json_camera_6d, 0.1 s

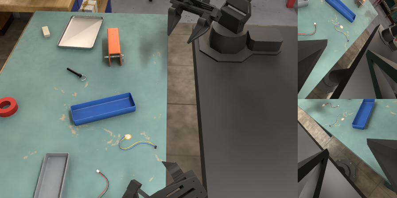R 88 -178 851, -46 89 3, -78 -42 46, 65. L 3 147 565, -16 -26 95, 83 -55 -1, 66. Camera 678, 0 -67 -74
{"right": {"position": [0.088, -0.178, 0.851], "rotation": [-0.418, -0.193, -0.888, -0.781, -0.424, 0.459], "gripper": 0.065}, "left": {"position": [0.003, 0.147, 0.565], "rotation": [-0.529, -0.794, -0.301, 0.834, -0.551, -0.012], "gripper": 0.066}}

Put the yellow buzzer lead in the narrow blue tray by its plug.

{"right": {"position": [0.085, -0.172, 0.849], "rotation": [-0.418, -0.179, -0.891, -0.789, -0.415, 0.453], "gripper": 0.050}, "left": {"position": [0.004, 0.148, 0.566], "rotation": [-0.528, -0.795, -0.298, 0.835, -0.550, -0.012], "gripper": 0.066}}
